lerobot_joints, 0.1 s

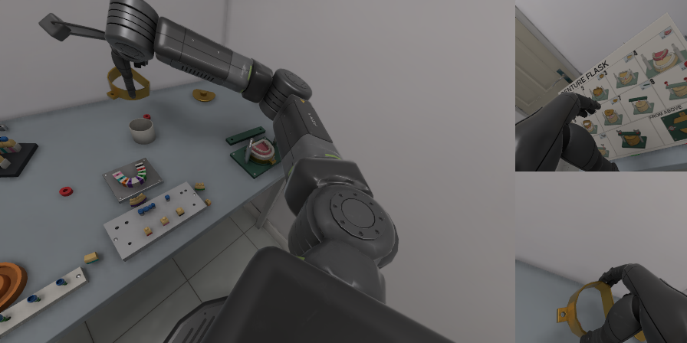R joints 99 57 -70 100 42 -83 69, 650 -358 914, 27 -7 -96, 83 -48 27, 84, tips 15 -2 125, 24 97 126, 6 97 125, -11 43 56, -22 42 51. L joints 76 116 -38 141 82 -50 44, 398 362 970, 34 0 -94, -94 0 -34, 96, tips 15 12 123, 21 -106 124, 4 -106 125, -13 -107 122, -28 -104 102. Torso joints 135. Base. Head -60 43. Camera 153 -72 1203, 19 -63 -75, -84 -50 21
{"right_j1.pos": 99.0, "right_j2.pos": 56.9, "right_j3.pos": -70.1, "right_j4.pos": 99.6, "right_j5.pos": 41.7, "right_j6.pos": -83.1, "right_j7.pos": 69.1, "right_grip.pos": 87, "right_thumb_x.pos": 15.4, "right_thumb_y.pos": -1.6, "right_thumb_z.pos": 125.0, "right_index_x.pos": 23.8, "right_index_y.pos": 97.4, "right_index_z.pos": 125.8, "right_middle_x.pos": 6.5, "right_middle_y.pos": 97.2, "right_middle_z.pos": 125.2, "right_ring_x.pos": -10.5, "right_ring_y.pos": 43.3, "right_ring_z.pos": 55.7, "right_little_x.pos": -22.0, "right_little_y.pos": 41.7, "right_little_z.pos": 50.6, "left_j1.pos": 75.8, "left_j2.pos": 115.8, "left_j3.pos": -37.9, "left_j4.pos": 141.3, "left_j5.pos": 81.8, "left_j6.pos": -50.2, "left_j7.pos": 44.5, "left_grip.pos": 100, "left_thumb_x.pos": 15.0, "left_thumb_y.pos": 12.0, "left_thumb_z.pos": 123.1, "left_index_x.pos": 21.1, "left_index_y.pos": -105.6, "left_index_z.pos": 124.2, "left_middle_x.pos": 4.0, "left_middle_y.pos": -106.2, "left_middle_z.pos": 125.3, "left_ring_x.pos": -12.6, "left_ring_y.pos": -106.9, "left_ring_z.pos": 121.5, "left_little_x.pos": -28.1, "left_little_y.pos": -104.4, "left_little_z.pos": 102.2, "t1.pos": 135.1, "forward.pos": 0.0, "left.pos": 0.0, "turn_left.pos": 0.0, "pan.pos": -59.8, "tilt.pos": 42.9}

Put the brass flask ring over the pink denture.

{"right_j1.pos": 97.3, "right_j2.pos": 71.8, "right_j3.pos": -68.8, "right_j4.pos": 114.0, "right_j5.pos": 45.5, "right_j6.pos": -74.7, "right_j7.pos": 60.7, "right_grip.pos": 72, "right_thumb_x.pos": 17.9, "right_thumb_y.pos": 44.5, "right_thumb_z.pos": 120.0, "right_index_x.pos": 22.7, "right_index_y.pos": 74.2, "right_index_z.pos": 127.0, "right_middle_x.pos": 5.7, "right_middle_y.pos": 73.1, "right_middle_z.pos": 123.1, "right_ring_x.pos": -10.8, "right_ring_y.pos": 43.6, "right_ring_z.pos": 55.5, "right_little_x.pos": -21.6, "right_little_y.pos": 41.7, "right_little_z.pos": 50.5, "left_j1.pos": 75.7, "left_j2.pos": 115.7, "left_j3.pos": -37.9, "left_j4.pos": 141.3, "left_j5.pos": 81.6, "left_j6.pos": -50.3, "left_j7.pos": 44.6, "left_grip.pos": 100, "left_thumb_x.pos": 15.0, "left_thumb_y.pos": 11.9, "left_thumb_z.pos": 123.1, "left_index_x.pos": 21.1, "left_index_y.pos": -105.6, "left_index_z.pos": 124.2, "left_middle_x.pos": 4.0, "left_middle_y.pos": -106.2, "left_middle_z.pos": 125.3, "left_ring_x.pos": -12.6, "left_ring_y.pos": -106.9, "left_ring_z.pos": 121.5, "left_little_x.pos": -28.2, "left_little_y.pos": -104.4, "left_little_z.pos": 102.2, "t1.pos": 135.0, "forward.pos": 0.0, "left.pos": 0.2, "turn_left.pos": 0.0, "pan.pos": -59.8, "tilt.pos": 42.9}
